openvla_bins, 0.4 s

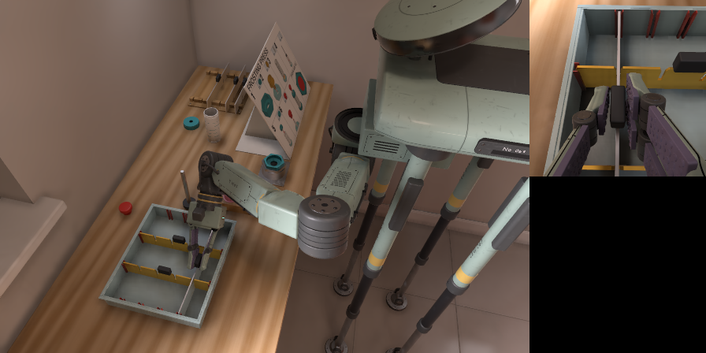R -167 215 961, -18 98 -2, -97 -17 15, 16. Base. Camera 910, 0 -67 -74

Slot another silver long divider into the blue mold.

128 128 128 128 128 128 56 128 128 128
